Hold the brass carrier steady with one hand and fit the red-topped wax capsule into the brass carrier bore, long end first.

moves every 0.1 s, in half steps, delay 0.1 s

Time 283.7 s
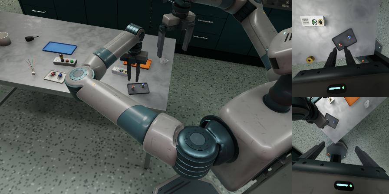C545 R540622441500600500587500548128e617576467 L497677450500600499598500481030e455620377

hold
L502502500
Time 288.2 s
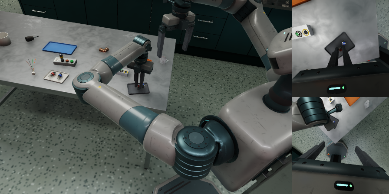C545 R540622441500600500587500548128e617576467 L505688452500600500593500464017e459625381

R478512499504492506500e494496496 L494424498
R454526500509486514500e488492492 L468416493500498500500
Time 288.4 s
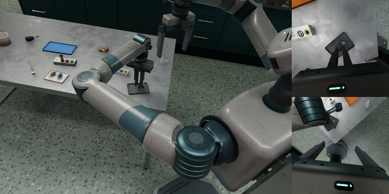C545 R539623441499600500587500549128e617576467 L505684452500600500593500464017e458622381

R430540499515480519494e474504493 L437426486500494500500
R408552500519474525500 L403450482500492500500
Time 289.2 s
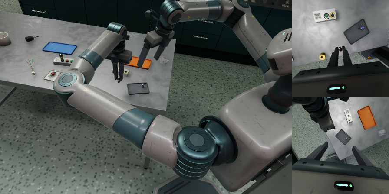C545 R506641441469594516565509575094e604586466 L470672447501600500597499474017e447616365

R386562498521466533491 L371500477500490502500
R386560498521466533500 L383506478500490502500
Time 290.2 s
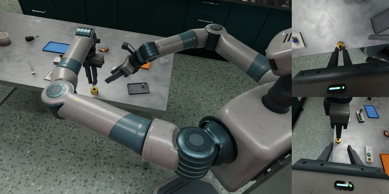C545 R463667440430569516525503597061e589616462 L445677443500600500598500481017e443618358

R446584502508490512500
R464572501
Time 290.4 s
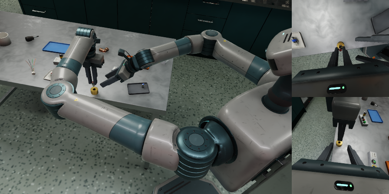C545 R457674441427566515520501598061e586622460 L445677443500600500598500481017e443618358

R478554503
R490530502500500502500
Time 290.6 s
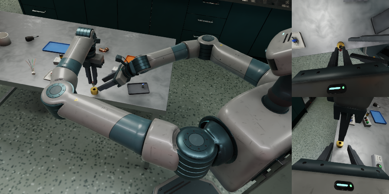C545 R454680441425565514519500598061e585626458 L445677443500600500598500481017e443618358

hold
hold
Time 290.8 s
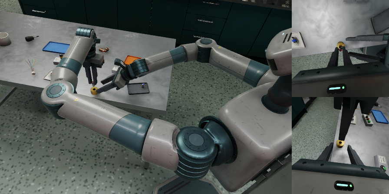C545 R453683441425564514519500598061e584627458 L445677443500600500598500481017e443618358

hold
hold
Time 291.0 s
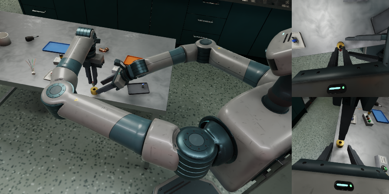C545 R453683441425564514519500598061e584627458 L445677443500600500598500481017e443618358

hold
hold
R506496498
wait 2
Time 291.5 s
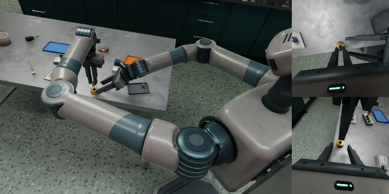C545 R453683441425564514519500598061e584627458 L445677443500600500598500481017e443618358

hold
hold
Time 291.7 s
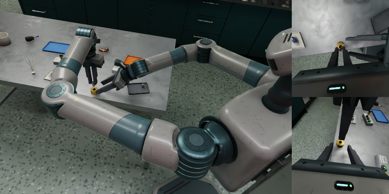C545 R453683441425564514519500598061e584627458 L445677443500600500598500481017e443618358

R498502500 L504500500
R492506500 L504506498
R480516503 L504514498e502502504
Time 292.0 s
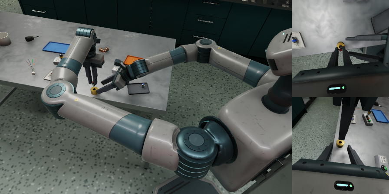C545 R453684441425564514519500598061e584628457 L445677443500600500598500481017e443619358

R470522503 L504518498
R464528505 L502518498
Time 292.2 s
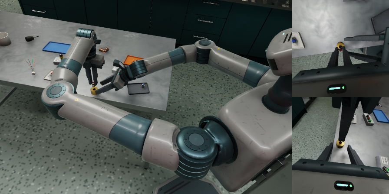C545 R451685442425564514519500598061e582628456 L445679443500600500598500481017e443619357

R464528503 L502514498
R470524505
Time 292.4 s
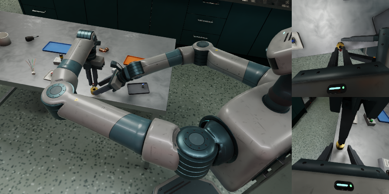C545 R446689442425564514519500598061e579630454 L445681442500600500598500481017e443619357

R478518503
L504498500
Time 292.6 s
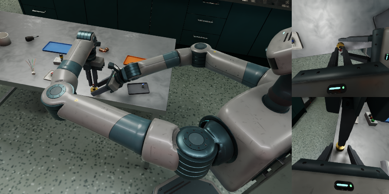C545 R445690443425564514519500598061e577631452 L445681442500600500598500481017e443619357

hold
hold
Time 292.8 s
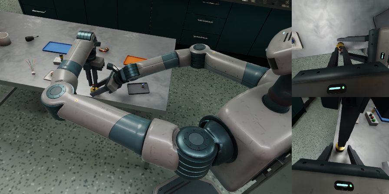C545 R444691443425564514519500598061e577631451 L445681443500600500598500481017e443619357

hold
R502496498500500500485
hold
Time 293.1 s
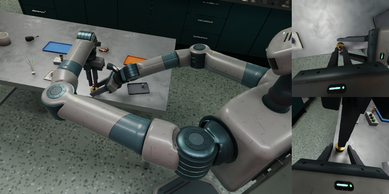C545 R444691443425564514519500598061e577631451 L445681443500600500598500481017e443620357

hold
hold
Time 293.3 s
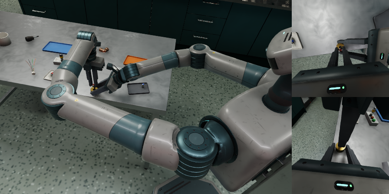C545 R444690443425564514519500598046e577631451 L445681443500600500598500481017e443620357

R504498500500500500460
R504498500500500500460
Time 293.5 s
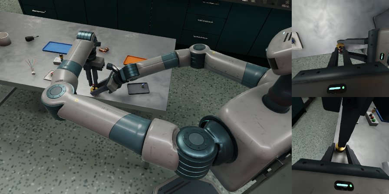C545 R444690443425564514519500598039e577631451 L445681443500600500598500481017e443620357

R504498500500500500490
R504498500500500500490
R504498500500500500490
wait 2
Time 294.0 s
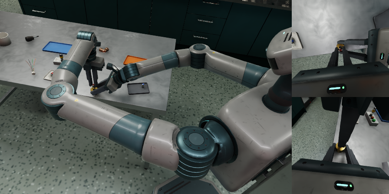C545 R444690443425564514519500598040e577631451 L445681443500600500598500481017e443620357

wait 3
L502500498
L504504498
L504506498
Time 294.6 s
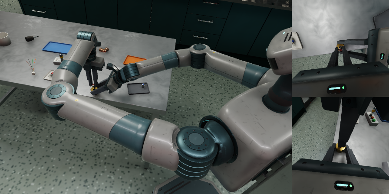C545 R444690443425564514519500598040e577631451 L445682442500600500598500481017e443620357

L504508498
L502508498
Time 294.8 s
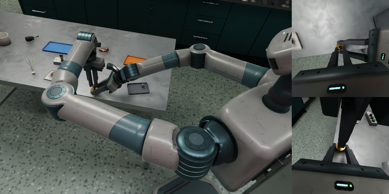C545 R444690443425564514519500598040e577631451 L445682442500600500598500481017e443620357

L502510498
L502512500
